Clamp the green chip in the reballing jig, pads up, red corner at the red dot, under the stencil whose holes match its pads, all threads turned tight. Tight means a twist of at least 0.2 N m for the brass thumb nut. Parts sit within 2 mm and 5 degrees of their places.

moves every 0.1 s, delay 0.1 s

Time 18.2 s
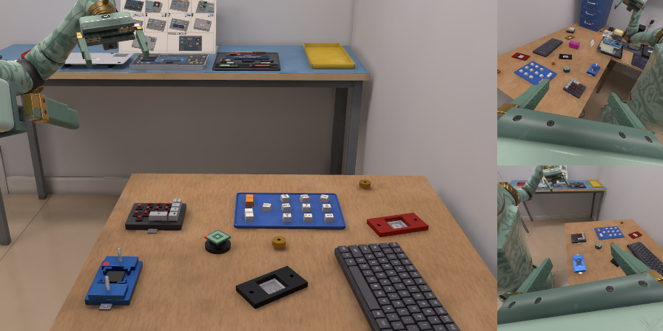C523 R438551390517545588597477493110e408594327 L433561530537546419408509463110e360585583

hold
R499499500 L503502495
R499497500 L508506488501498501500
R500496500 L515511480503497502500
R500496500 L520515472504496502500
R500496500 L522516469504496502500
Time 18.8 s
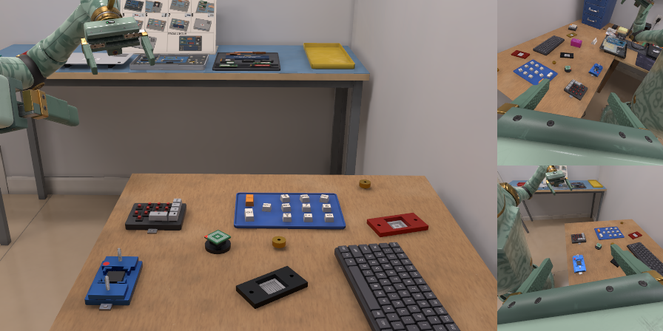C523 R438549391517545588597477493110e409593327 L439566522539550423409508460110e361579584

R499495499 L521516471503496502500e514477503
R499495499 L521516473503495502500e528503497
R500495500 L524519469503495503500e543522490
R500494501 L527522464503495503500e549525485
R500493500 L527522461504494503500e549522481
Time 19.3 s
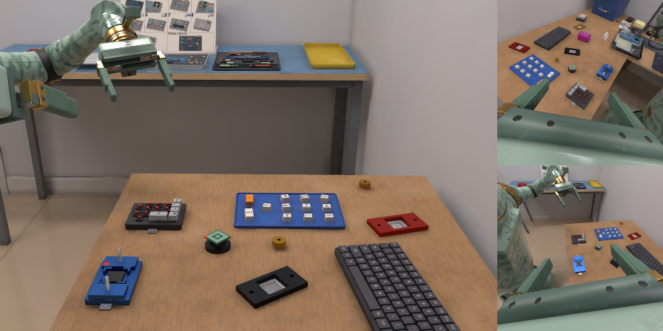C523 R438547391517545588597477493110e410591326 L452576505542557429412505452110e378580582

R499493499 L526523462505494503460
R499493499 L526524463504494503460
R500493500 L526526463504494504461
R500493501 L526527464504494504500
R499493500 L525528465504494503500
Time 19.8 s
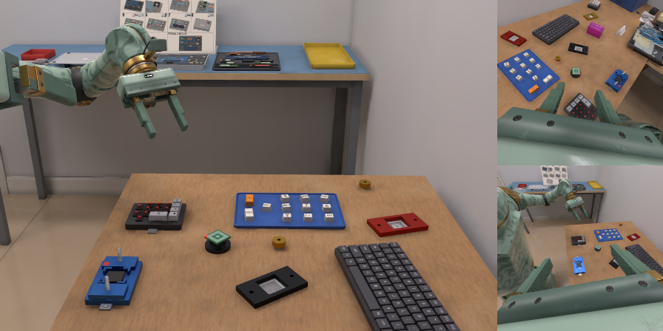C523 R438543390517545588597477493110e412587326 L467590486544565438417503444057e401588569

R499493500 L524529465504494504500
R499494500 L524529466504494504500
R500494500 L524531467503495504500
R500494500 L523533468503495504500
R499494500 L520532471503494504500
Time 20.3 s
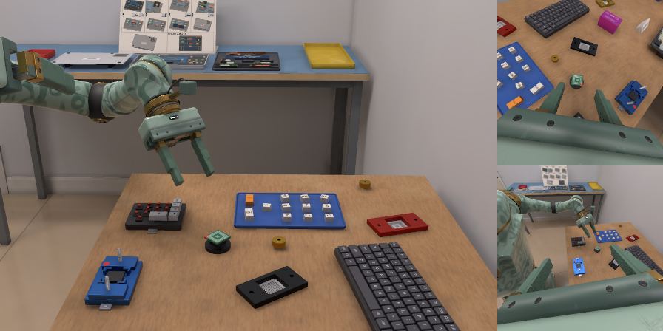C523 R438540390517545588597477493110e413584325 L480607468544572447423501436057e416594551

R499495500 L517530474503495503500
R499495500 L513525480503496502500
R499496500 L509519486502497502500
L505510493
L501503498500499500500
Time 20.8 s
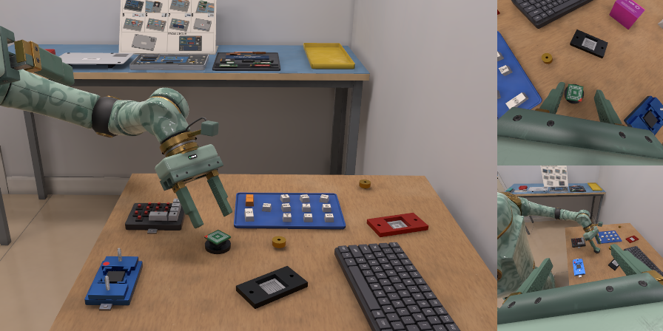C523 R438538390517545588597477493110e413583325 L487618459544576453427500432057e421597540

hold
hold
R500499500
hold
hold
hold
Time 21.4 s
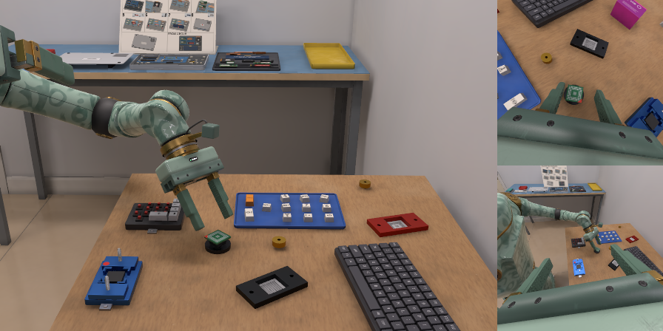C523 R438538390517545588597477493110e413583325 L487618459545576453427500431057e421597540

hold
L503507500500499499500
L506515501500497499500
L505518501
L502515500
L500509500500499499500
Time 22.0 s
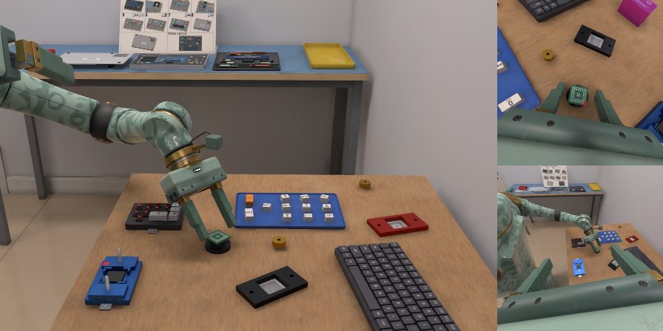C523 R438538390517545588597477493110e413583325 L489625459546576454429500429057e420601539

hold
hold
L499499500500500500473
hold
L500499500
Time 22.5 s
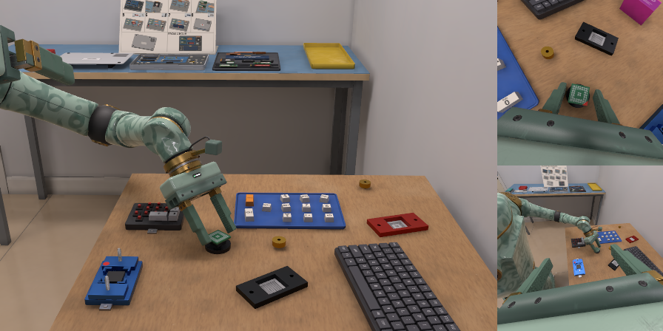C523 R438538390517545588597477493110e413582325 L489626459547575454430501429034e419601539

hold
hold
L499499500500500500494
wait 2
L499488500
L497477498500502500500
L488473491500507500500e507489499
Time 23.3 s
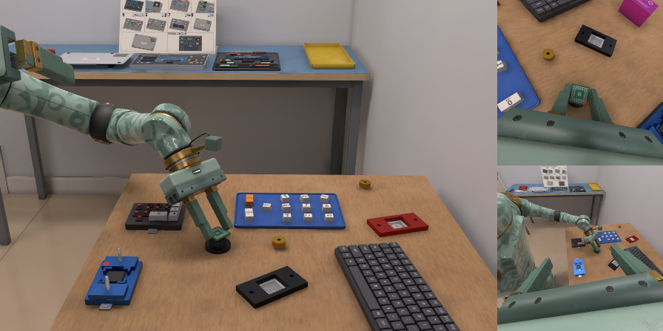C523 R438538390517545588597477493110e413582325 L489621459547576454429501430034e421599540

L478474484500513500500e506491499
L470481479500517500500
L467488477500518500500
L466493476500519501500
L465496476500519501500
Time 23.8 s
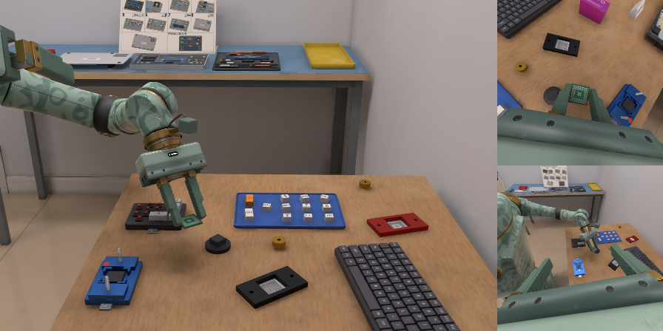C523 R438538390517545588597477493110e413583325 L474613448531576443412501453034e423595538

L465498477500519500500
L465499477500519500500
L465500477500520500500
L466503478500519500500
L469511480500517500500
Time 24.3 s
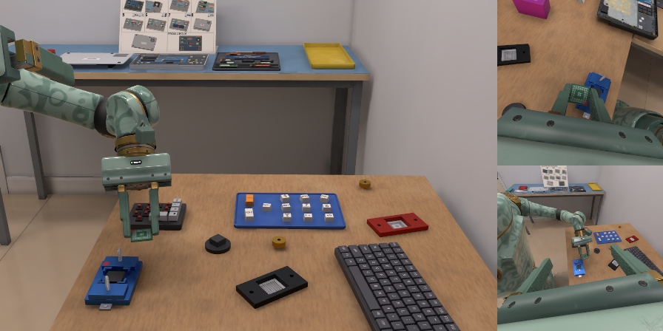C523 R438538390517545588597477493110e413583325 L455613435509577436401502487034e426595534

L473519483500514501500
L483520490499508501500
L493518496499503500500
L499511500
hold
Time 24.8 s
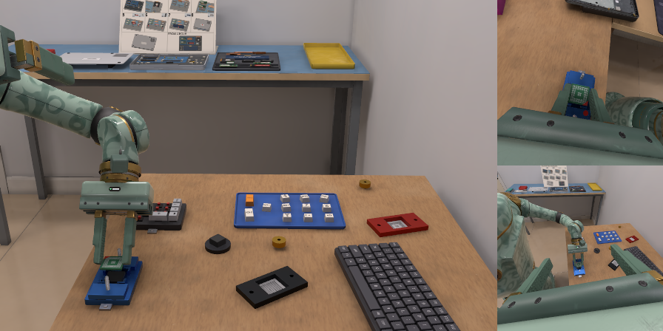C523 R438538390517545588597477493110e413583325 L448623430500576435400501501034e424600531

hold
hold
L499501500
L499504500
L499507500
L499510500
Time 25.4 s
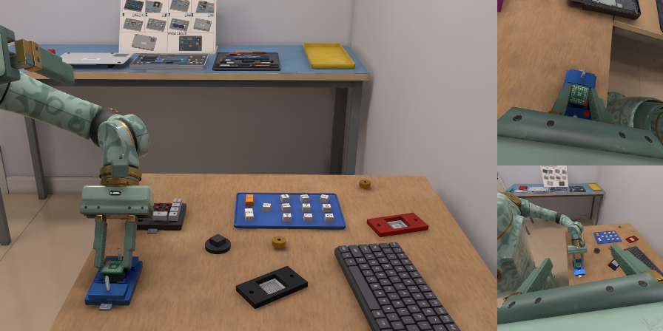C523 R438538390517545588597477493110e413583325 L447624430500576435400501501034e423601531

L500509500
L500506500
L500503500
L499502501
L499502501
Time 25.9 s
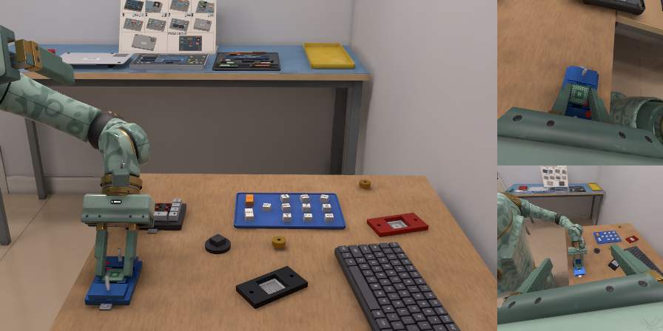C523 R438538390517545588597477493110e413583325 L447628430500576435400501501034e422603531

L499503500
hold
hold
L500500500500500500513
L500500500501500501500
hold
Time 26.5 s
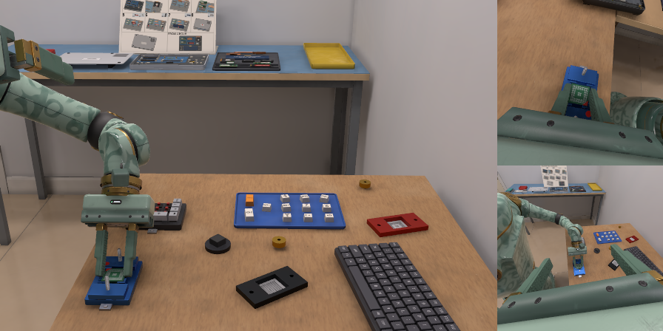C523 R438538390517545588597477493110e413583325 L448628430500576435400501501047e422603531

L499500500
hold
hold
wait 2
L500489500
L500478501
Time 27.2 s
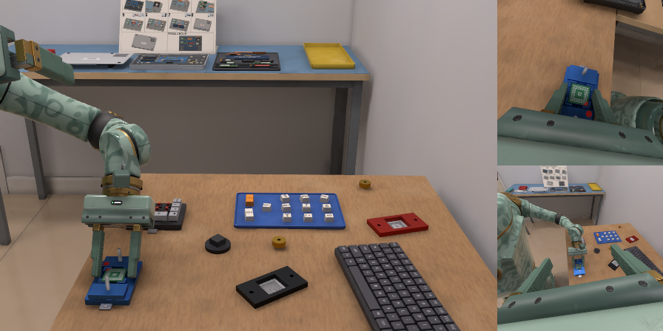C523 R438538390517545588597477493110e413583325 L447628430499577436400500501047e423602531

L499466503
L497458508
L494456519
L490459531
L487468541
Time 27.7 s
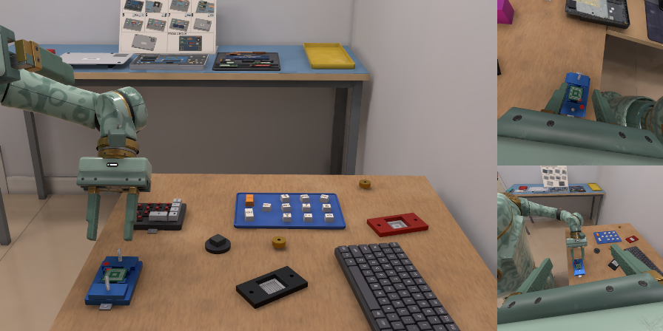C523 R438538390517545588597477493110e413583325 L446608436500577436400501501047e426591538

L485475547
L484481550
L484485551500500500500e472495542
L484487551
L484489552
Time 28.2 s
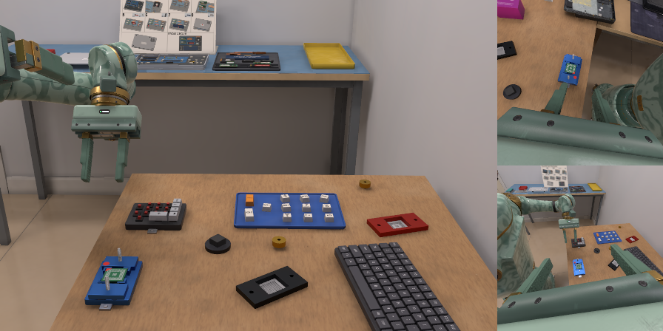C523 R438538390517545588597477493110e413583325 L437596462501576435400501500047e413586560

L484490551
L484491548
L487493541
L490495531
L494498517
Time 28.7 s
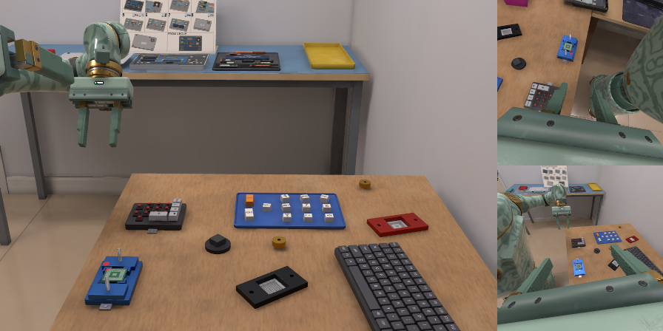C523 R438538390517545588597477493110e413583325 L430591486501576435400501500047e392580577

L498500506
hold
hold
hold
B501504500
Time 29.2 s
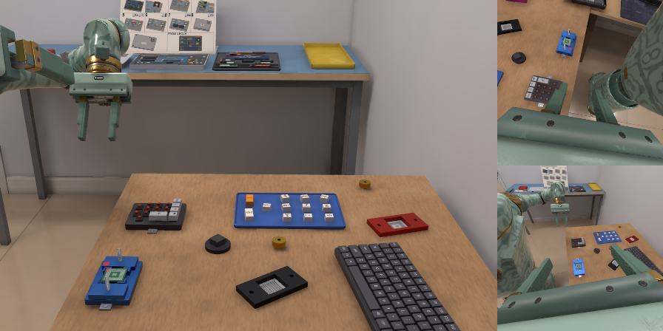C523 R438538390517545588597477493110e413583325 L429591489500576435400501501047e390579578

B502510500
B503517500
B505524500
B506530500
B507537500
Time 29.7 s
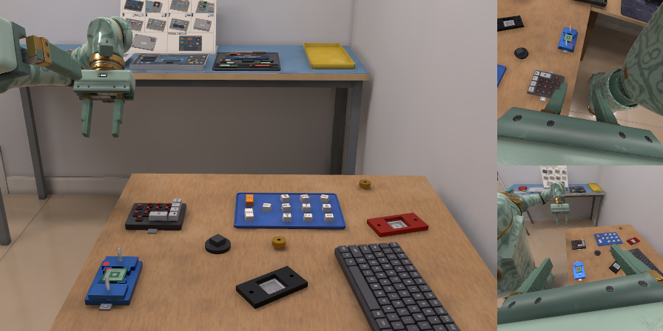C523 R439538399517545588597477493110e414583336 L430591497500577436400501501047e392579588

B508543500
B510548500
B511553500
B511558500
B512562500
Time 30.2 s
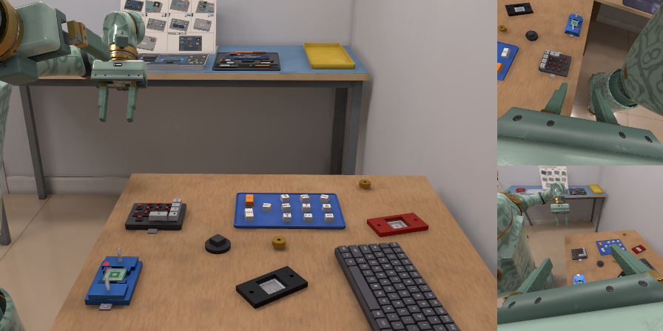C523 R442538425517545588597477493110e417583363 L432591523500577436400500501047e394579616

B512565500
B513567500
B514569500
B514570500
B513571500
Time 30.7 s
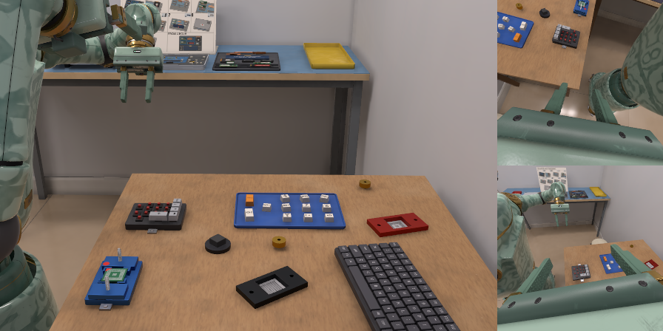C523 R445538462517545588597477493110e421583401 L436591560500576436400501501047e398579653

B513571500
B514570500
B514568500
B513565500
B512562500
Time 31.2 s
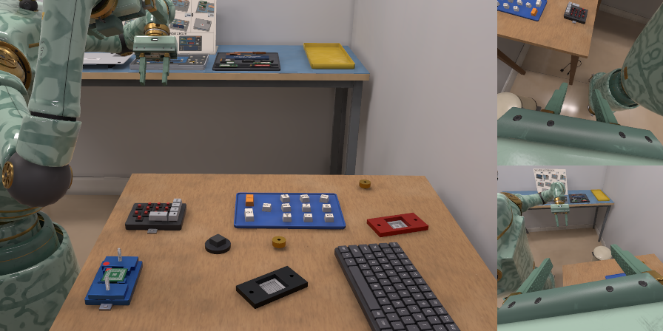C523 R449538501517545588597477493110e425583439 L440591599500576435400500501047e402579691

B511559500
B511555500
B510550500
B509544500
B507538500
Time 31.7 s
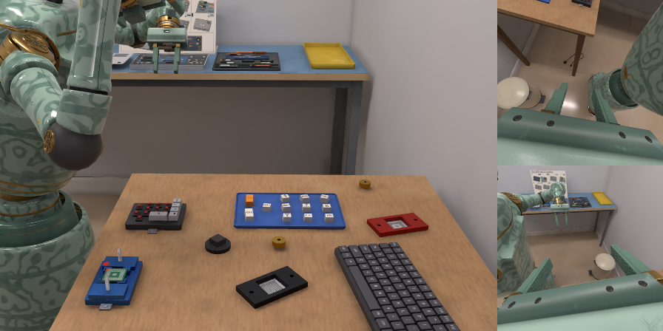C523 R452538531517545588597477493110e428583468 L443591630500576435400500501047e405579721

B506532500
B505526500
B504520500
B502512500
B501505500
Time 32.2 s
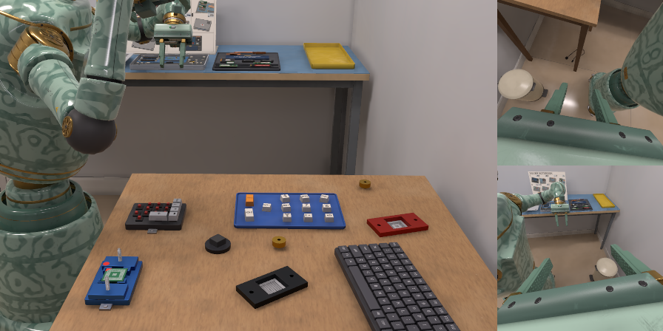C523 R454538546517545588597477493110e429583481 L444591645500576435400500501047e406579734

hold
B502501498
B504503496
B506504493
B508505492
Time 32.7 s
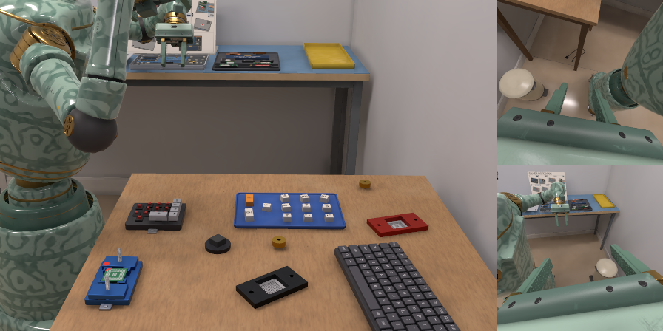C523 R454538546518545587597477492110e429583481 L446591645499576436400500501047e409579734

B509506490
B511507488
B512508486
B514509485
B515510483
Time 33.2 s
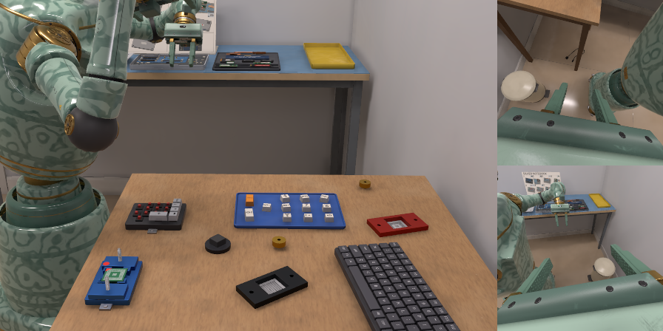C523 R457538546522545587597477488110e429583482 L453591645497576436400500506047e421579736

B517511482
B518511480
B519512479
B520513478
B522514476
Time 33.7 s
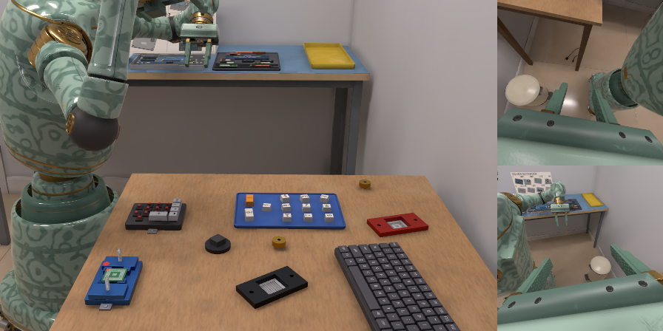C523 R462538545528545585595477481110e429583484 L465591644492576436401500513047e441579737

B523514475
R500500500 B523515474
B524515474
B525516473
B526516472
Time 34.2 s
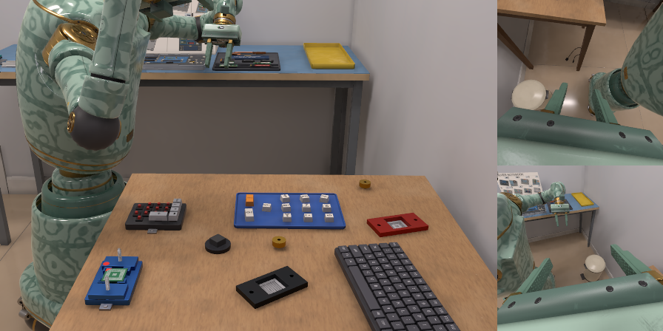C523 R468538543536545582593477472110e430583485 L481591641486576437403501523047e466579736

B526517471
B526517471
B527517471
B527516471
B527516471
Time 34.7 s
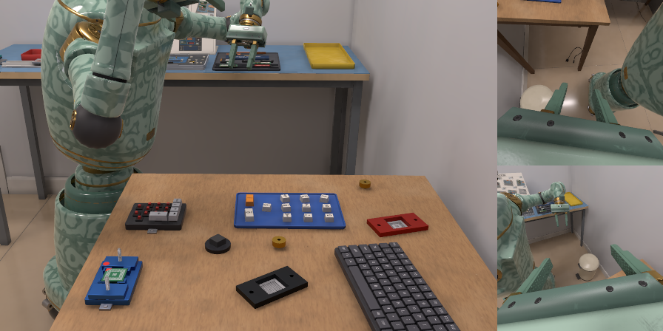C523 R476538540546545577589477461110e430583487 L500591636478576439406500534047e494579732

B526517471
B526517471
B526516472
B526516472
B525516472
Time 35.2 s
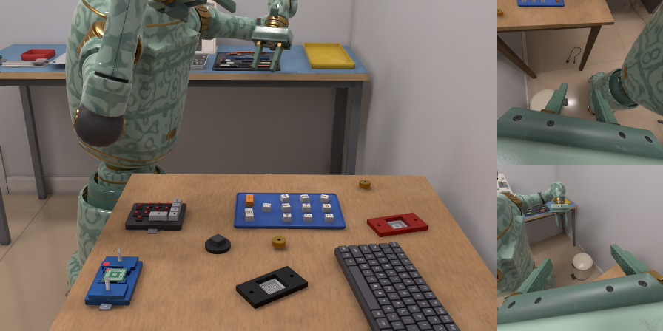C523 R482538536554545571584477451110e431583489 L517591629472576442410500544047e521579726

B525516473
B524515474
B523514475
B522514476
B520513478
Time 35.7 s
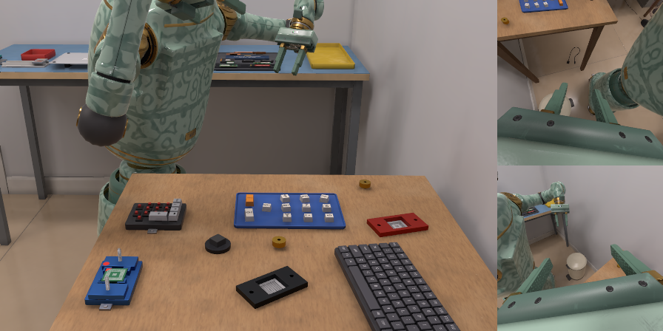C523 R487538533560545566580477444110e432583490 L530591622467576445415500552047e545579717

B519512479
B518512480
B517511481
B516510483
B514509485
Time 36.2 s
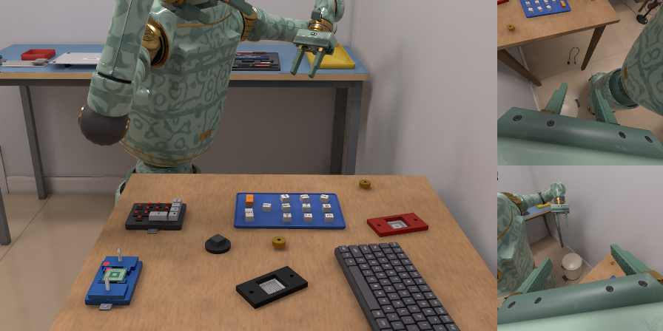C523 R491538530565545561575477438110e433583491 L540591615462576448419500559047e562579709

B513508486
B511507488
B509506490
B507505491
B506504493
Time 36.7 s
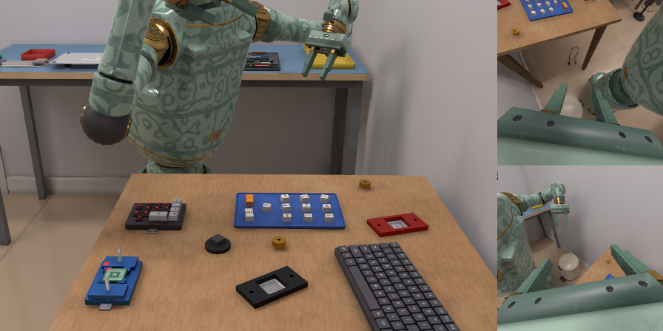C523 R493538527567545558572477434110e433583492 L547591611460576449422500562047e572579704

B505503495
hold
B501501499
hold
hold
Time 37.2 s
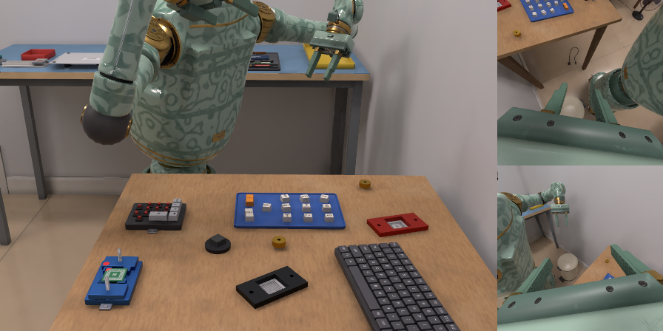C523 R494538527568545558571477434110e434583492 L548591609459576450423501563047e575579702

hold
hold
hold
R501499500
R505499498502500500500
R512498494504500500500
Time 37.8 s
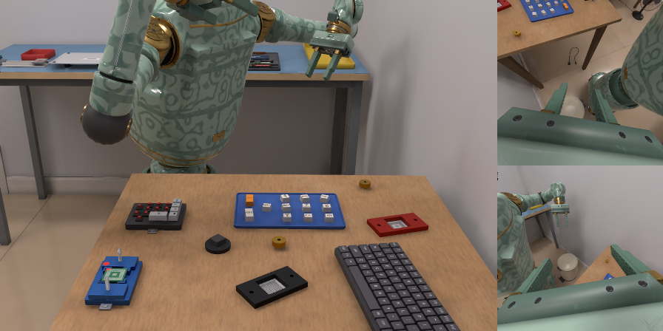C523 R495538526568545558571478433110e434583492 L548591609459576450423501563047e575579703

R521498490506500501500
R531498486508500502500
R541501482510501502500e518498499
R550506480511503504500e520498500
R558513479511504506500e524497500
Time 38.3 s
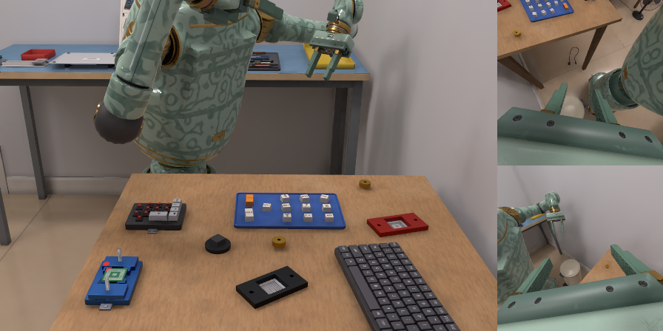C523 R511538519567539564571490431110e443582491 L548591609459576450423501563047e575579702

R565521478510506507500e526495501
R570531478508508509500e528494502
R570540479505509510500e529492503
R568549479501511511500e528490503
R563555477498512512500e527489504
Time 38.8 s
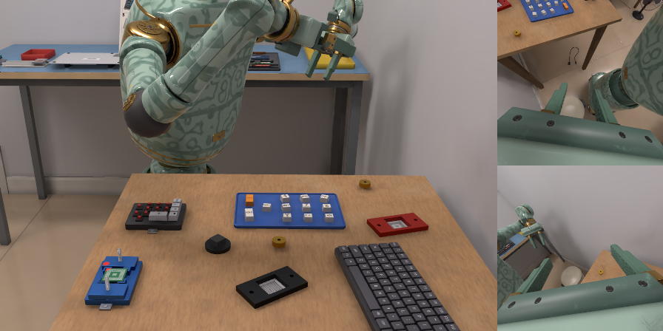C523 R547553508568541561563512423110e458577493 L548591609460576450423501563047e575579702

R554558475495513513500e527489505
R544557472492513513500e524488506
R534553470489513512500e521487506
R524547468488512510500e518488506
R516539468488511509500e515489506
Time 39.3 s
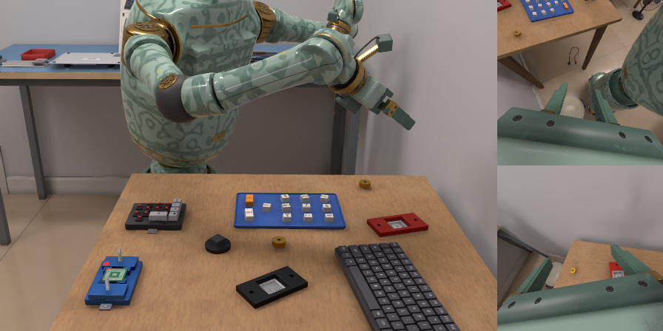C523 R574585492567564537539512409110e472571496 L548591609459576450423501563047e575579702

R510530470488509507500e512490505
R506521474489507506500e509493505
R502514480492505504500e506494502
R500507489496503502500
R500502495498502501500
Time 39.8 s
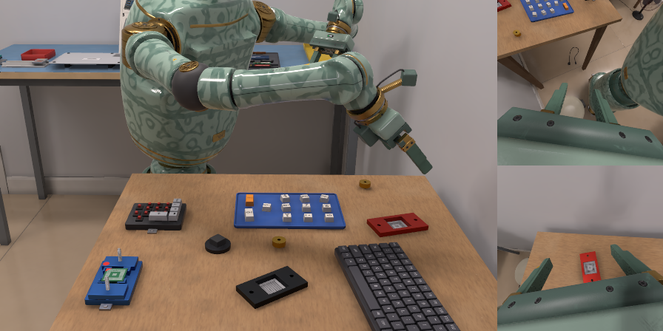C523 R577596480564575519528501404110e476567498 L548591609459576450423500563047e575579702

hold
R499499501
R499499501
R499500500500500500468
R499508501
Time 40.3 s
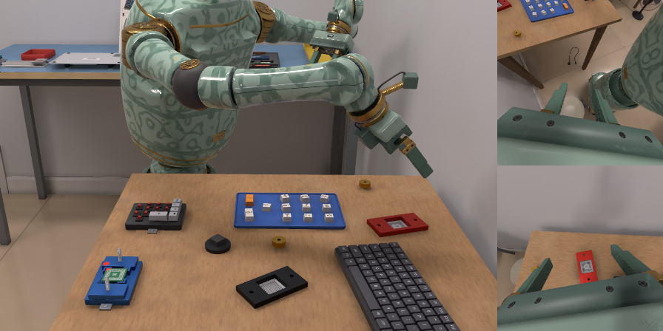C523 R577597479563575517527500404107e476567498 L548591609459576450423500563047e575579702

R498518501
R498528501
R498534501500501499500
R499536501
R499533501
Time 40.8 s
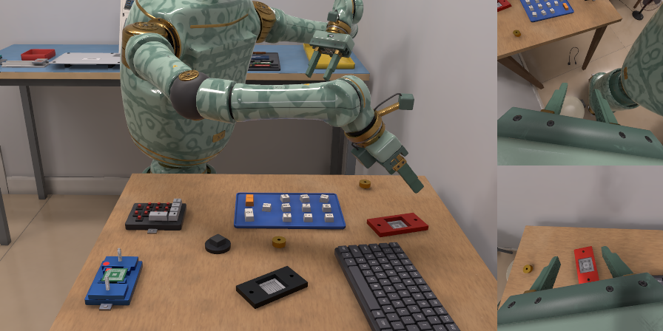C523 R576610480564575517526500403078e474575498 L548591609459576450423500563047e575579702

R499525501
R499517500
R499508500
hold
hold
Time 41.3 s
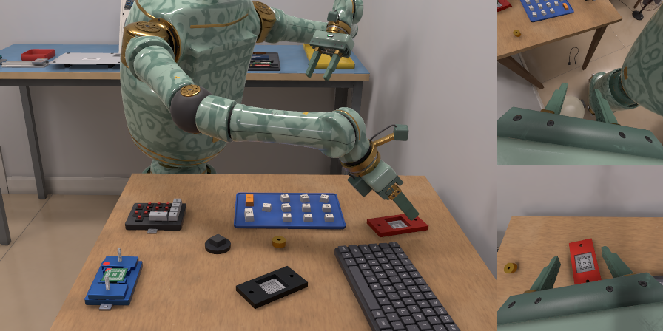C523 R576620480564575517526500403078e474579499 L548591609459576450423500563047e575579702

hold
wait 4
R499508500
R500517499
R500519499
R500516500
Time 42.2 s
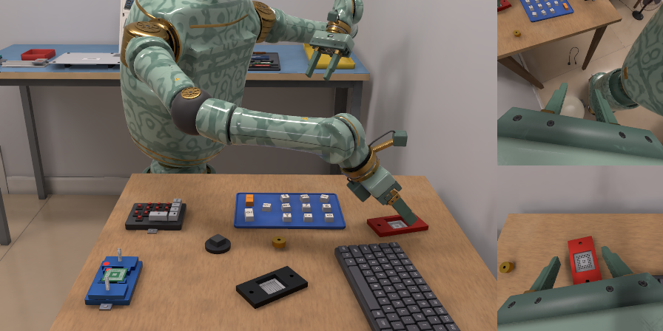C523 R577625479564575517526500403078e475582500 L548591609459576450423500563047e575579702

R499509500
hold
R499500500
R499500500500500500471
hold
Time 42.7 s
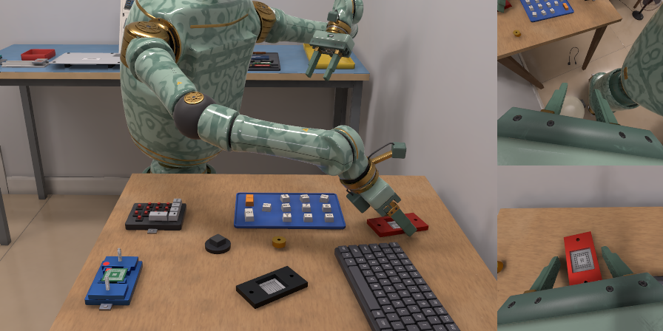C523 R576629479564575517526500403078e476583501 L548591609459576450423501563047e575579702

hold
R500499501
hold
hold
R500499500500500500490
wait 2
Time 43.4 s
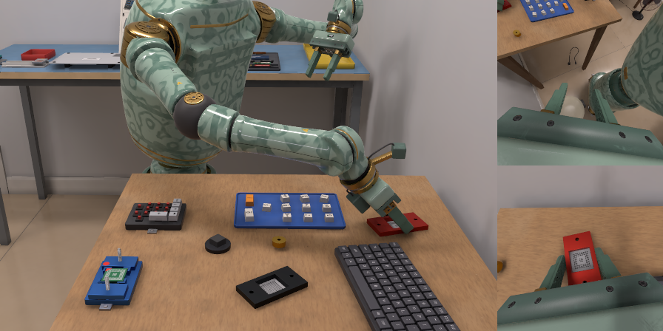C523 R577629479564575517526500403055e476583501 L548591609459576450423500563047e575579702

hold
hold
R498488500
R495476499500501500500
R483470494500502500500
R469470489501504500500
